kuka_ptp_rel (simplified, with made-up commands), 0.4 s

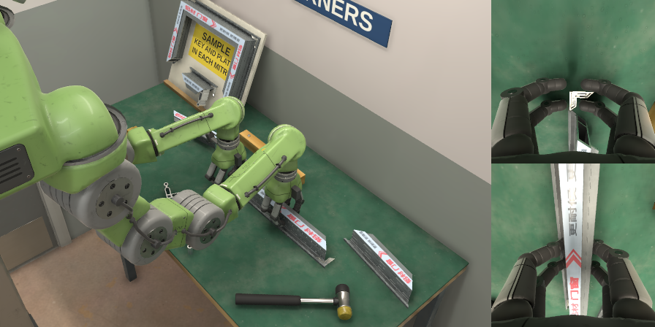R joints -10 20 23 54 139 120 149, 579 -106 24, 0 0 -100, 100 1 0, 14, tips 18 -14 146, 18 16 146, -18 16 146, -18 -14 146. L joints -12 20 14 62 40 -119 -127, 560 93 1, 0 0 -100, 100 1 0, 19, tips 18 17 131, 18 -17 130, -18 -17 130, -18 17 130. Torso joints 794. Base. Camera -118 -808 1119, 47 57 -68, 77 -63 0

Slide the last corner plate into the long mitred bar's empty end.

R: GRIP(0.0)
L: PTP_REL {A1 2.29, A2 -4.52, A3 2.77, A4 4.31, A5 2.29, A6 -3.95, A7 0.00}
L: GRIP(18.6)
